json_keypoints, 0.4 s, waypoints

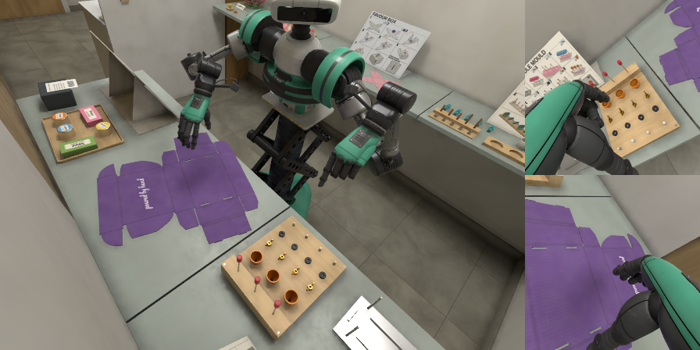R 483 1 970, 1 0 -100, 89 46 1, 96, tips 15 -12 123, 21 106 124, 4 106 125, -13 107 122, -28 104 102. L 355 451 1092, 0 0 -100, -100 0 0, 72, tips 15 12 123, 15 -105 124, 6 -44 78, -10 -40 71, -22 -39 64. Base. Camera 851 645 1574, -51 -46 -73, -74 66 11
{"right": {"points": [482.2, 0.4, 1090.2, 431.4, -26.0, 969.8, 534.3, 27.6, 970.5], "thumb": [15.0, -12.1, 123.0], "index": [21.1, 105.7, 124.2], "middle": [4.0, 106.4, 125.3], "ring": [-12.5, 106.8, 121.6], "little": [-28.2, 104.5, 102.2]}, "left": {"points": [355.4, 450.9, 1212.1, 309.4, 450.6, 1092.2, 401.1, 450.5, 1092.0], "thumb": [15.1, 12.2, 123.0], "index": [15.4, -105.3, 123.9], "middle": [6.1, -43.7, 78.3], "ring": [-10.1, -39.5, 70.7], "little": [-21.8, -38.9, 64.5]}, "base": [0.0, 0.0, 0.000]}

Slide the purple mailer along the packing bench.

{"right": {"points": [482.5, 0.6, 1090.3, 432.7, -25.3, 969.9, 533.6, 27.2, 970.6], "thumb": [14.9, -12.0, 123.1], "index": [18.1, 105.7, 124.2], "middle": [4.0, 78.8, 119.8], "ring": [-12.5, 86.8, 121.1], "little": [-27.1, 94.9, 106.2]}, "left": {"points": [355.3, 450.7, 1212.1, 309.3, 450.6, 1092.1, 401.2, 450.6, 1092.1], "thumb": [15.0, 12.0, 123.1], "index": [16.4, -105.7, 124.2], "middle": [5.9, -43.2, 74.7], "ring": [-10.1, -40.1, 66.5], "little": [-20.7, -39.1, 60.0]}, "base": [0.2, 0.1, 0.001]}
